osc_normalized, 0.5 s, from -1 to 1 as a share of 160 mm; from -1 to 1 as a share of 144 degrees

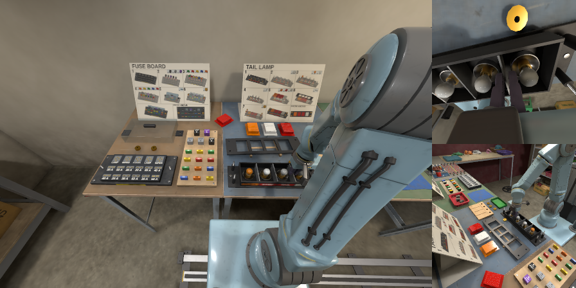R 333 -118 46, 0 1 -100, 0 -100 -1, 8. Base. Camera 18 186 576, 65 1 -76, 2 -100 0

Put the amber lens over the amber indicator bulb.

[0.274, 0.159, 0.349, 0.000, -0.001, 0.000, -0.33, 0.000, 0.000, 0.000]
